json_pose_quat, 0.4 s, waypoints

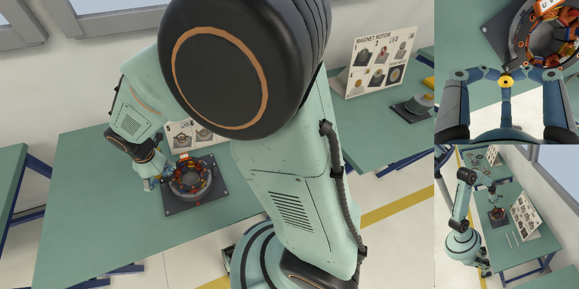R 340 291 128, 1 -1 -100, -86 -50 0, 21, tips 0 -20 132, 15 8 133, -16 9 132. Base. Camera 36 187 698, 53 -18 -83, -32 -95 0
{"arm": {"position": [0.340, 0.291, 0.128], "rotation": [0.001, 0.867, -0.499, 0.007], "gripper": 0.021, "thumb": [0.000, -0.020, 0.132], "index": [0.015, 0.008, 0.133], "middle": [-0.016, 0.009, 0.132]}, "base": [0.000, 0.000, 0.000]}

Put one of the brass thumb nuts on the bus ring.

{"arm": {"position": [0.340, 0.290, 0.125], "rotation": [0.001, 0.873, -0.487, 0.007], "gripper": 0.006, "thumb": [0.000, -0.016, 0.130], "index": [0.008, 0.004, 0.129], "middle": [-0.010, 0.005, 0.128]}}
